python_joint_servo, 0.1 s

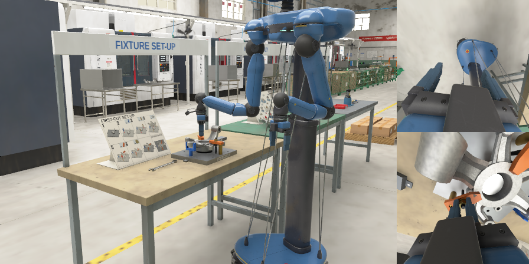R joints 36 -4 112 0 -108 168, 342 -406 968, 0 0 -100, 41 91 0, 16. L joints 4 -31 141 0 -110 -4, 234 226 1014, 0 0 -100, 0 -100 0, 94. Torso joints 828. Base. Camera 1337 1572 1432, -43 -88 -20, -90 44 -1
right.servo_j([0.625, -0.070, 1.957, -0.001, -1.891, 2.937])
right.gripper.move(0.016)
left.servo_j([0.069, -0.544, 2.465, -0.001, -1.920, -0.068])
left.gripper.move(0.094)
torso.move(0.828)
base.move(0.000, 0.000, 0.000)

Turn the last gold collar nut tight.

right.servo_j([0.622, -0.067, 1.954, 0.000, -1.890, 2.938])
right.gripper.move(0.026)
left.servo_j([0.070, -0.543, 2.463, -0.001, -1.921, -0.069])
